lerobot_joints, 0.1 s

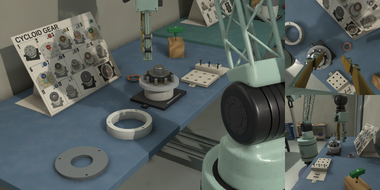R joints 103 26 110 0 45 -72, -128 -660 163, 0 1 -100, -53 -85 -1, 82. Torso joints 31. Base. Camera 691 471 653, -52 -73 -44, -81 58 -2
{"j1.pos": 103.4, "j2.pos": 25.6, "j3.pos": 110.0, "j4.pos": -0.2, "j5.pos": 45.0, "j6.pos": -71.6, "grip.pos": 47, "t1.pos": 31.4, "forward.pos": 0.0, "left.pos": 0.0, "turn_left.pos": 0.0}

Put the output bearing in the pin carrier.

{"j1.pos": 102.8, "j2.pos": 30.9, "j3.pos": 103.3, "j4.pos": 0.0, "j5.pos": 45.9, "j6.pos": -71.1, "grip.pos": 47, "t1.pos": 31.3, "forward.pos": 0.1, "left.pos": -0.1, "turn_left.pos": 0.0}
